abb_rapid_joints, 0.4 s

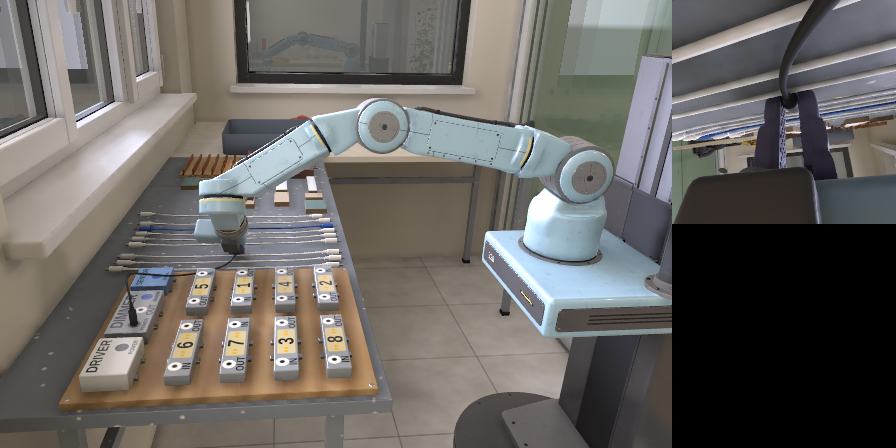R joints 2 73 8 49 -71 85 -86, 740 -103 15, -8 -58 -81, 99 -13 0, 11. Torso joints 468. Camera 641 968 500, -10 -92 -37, -99 10 2
MoveAbsJ [2.5,72.6,8.4,48.9,-70.8,85.4,-86.3], vmax, fine, tool0;
g_MoveTo 10.5;
Set_torso [468.5];

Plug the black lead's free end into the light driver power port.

MoveAbsJ [2.5,71.7,8.4,49.0,-70.6,85.9,-87.2], vmax, fine, tool0;
g_MoveTo 0.0;
